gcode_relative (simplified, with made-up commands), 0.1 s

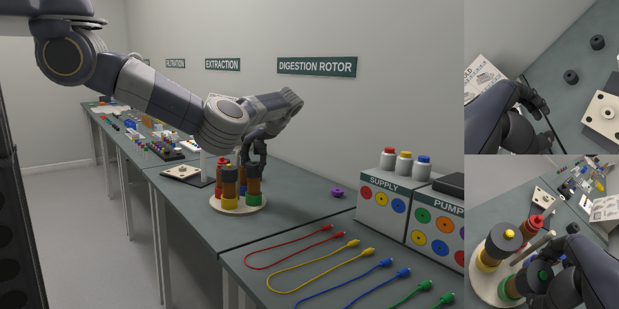R 559 -104 924, 0 0 -100, -14 99 0, 44, tips 15 17 124, 24 77 125, 6 76 125, -10 40 64, -22 40 58. L 452 378 1032, 0 0 -100, -99 15 0, 23, tips 15 -28 124, 24 -66 125, 6 -66 125, -10 -40 66, -22 -39 60. Base. Camera 27 -891 1245, 48 83 -29, 87 -50 -1

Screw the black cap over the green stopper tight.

T1 G91 G1 X0.0 Y0.0 Z0.0 A0.0 B0.0 C0.0 S29.2
T1 M100 (thumb) -0.5 -1.9 1.4
T1 M100 (ring) 0.0 0.0 -1.8
T1 M100 (little) 0.5 0.5 -1.0
T2 G91 G1 X0.0 Y0.0 Z0.0 A0.0 B0.0 C0.0 S22.9
